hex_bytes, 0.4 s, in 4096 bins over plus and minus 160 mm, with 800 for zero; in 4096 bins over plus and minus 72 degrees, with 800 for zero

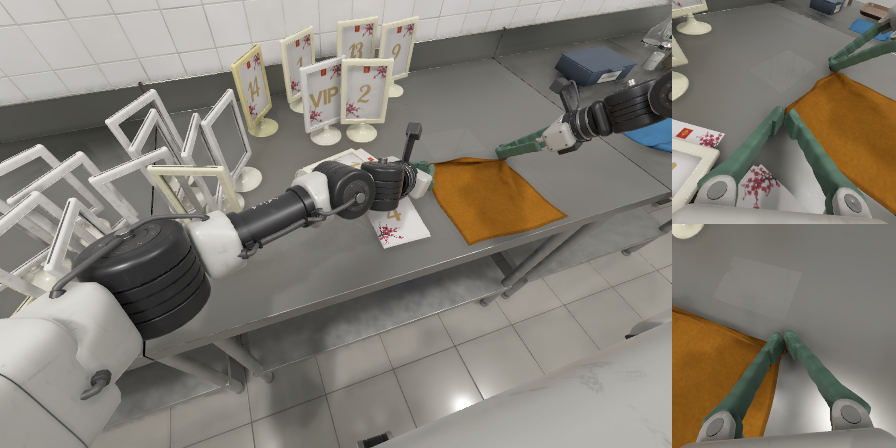R 430 493 584, -42 79 45, 73 0 68, 3. L 214 487 512, 56 49 67, 77 0 -64, 1. Camera 515, 0 81 58, 100 0 0

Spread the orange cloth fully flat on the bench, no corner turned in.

91688B6A98327B471F9C496881B5B1800800800B59
